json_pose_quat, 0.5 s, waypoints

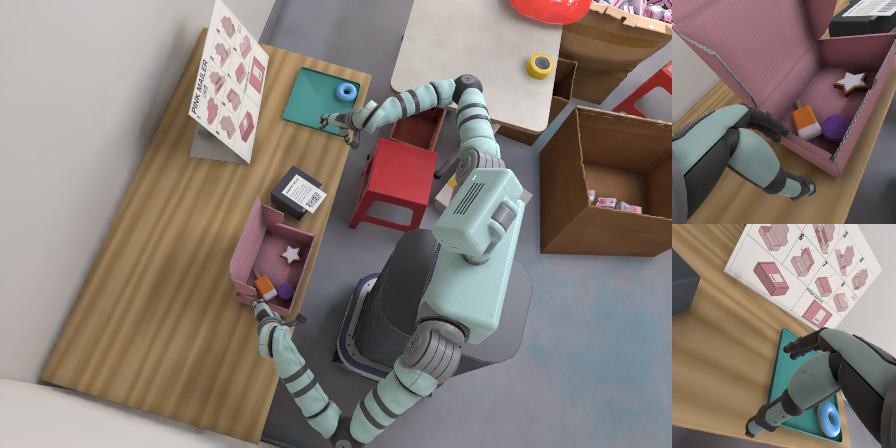R 464 -366 901, 0 0 -100, 97 -26 0, 81, tips 12 -11 103, 18 88 105, 3 90 105. L 444 222 891, -21 -23 -95, -90 42 9, 60, tips 13 -3 104, 18 -75 106, 3 -75 105. Base. Camera 303 481 2380, 4 -36 -93, -94 -32 8
{"right": {"position": [0.464, -0.366, 0.901], "rotation": [0.001, -0.793, -0.609, -0.001], "gripper": 0.081, "thumb": [0.012, -0.011, 0.103], "index": [0.018, 0.088, 0.105], "middle": [0.003, 0.090, 0.105]}, "left": {"position": [0.444, 0.222, 0.891], "rotation": [0.151, 0.537, -0.829, 0.041], "gripper": 0.060, "thumb": [0.013, -0.003, 0.104], "index": [0.018, -0.075, 0.106], "middle": [0.003, -0.075, 0.105]}, "base": [0.000, 0.000, 0.000]}

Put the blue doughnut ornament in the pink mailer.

{"right": {"position": [0.489, -0.567, 0.873], "rotation": [-0.002, -0.917, -0.400, 0.002], "thumb": [0.012, -0.011, 0.104], "index": [0.018, 0.089, 0.104]}, "left": {"position": [0.443, 0.221, 0.885], "rotation": [0.157, 0.537, -0.829, 0.033], "index": [0.017, -0.076, 0.106]}}
